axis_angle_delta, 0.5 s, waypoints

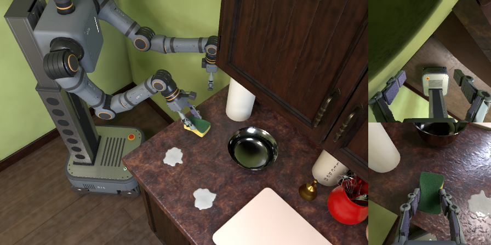R 562 -248 969, 57 -22 -79, -36 -93 0, 45. L 623 75 863, 0 0 -100, 0 -100 0, 106. Camera 590 -1073 2110, -5 58 -81, 100 8 -1

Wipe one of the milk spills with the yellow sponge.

right position: -2.7 -5.3 0.0; rotation: -0.02 -0.01 -1.00 17.8; gripper: 4.4
left position: 0.0 0.0 0.0
